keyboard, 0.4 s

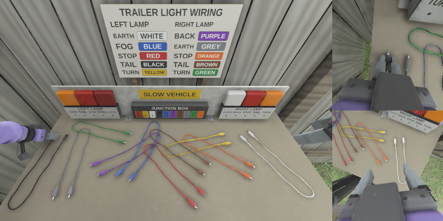R 409 341 241, -20 93 32, 84 0 53, 80. L -560 608 403, 5 87 50, 100 0 -10, 15. Base. Head 0 46. Camera 626, 0 72 69, 100 0 0

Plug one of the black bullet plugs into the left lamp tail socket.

L> r12 x15
